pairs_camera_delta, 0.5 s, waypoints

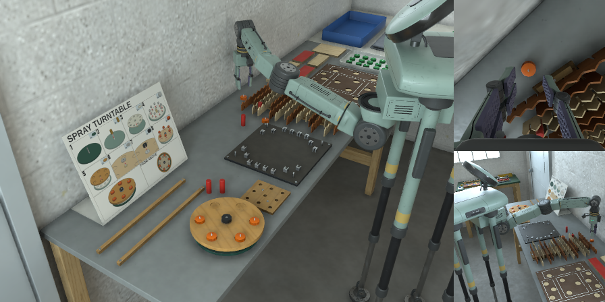R 75 -299 2064, 1 83 56, 96 -18 23, 40. Base. Camera 992, -1 -83 -56

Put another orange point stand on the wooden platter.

position x=-1 y=+45 z=+29
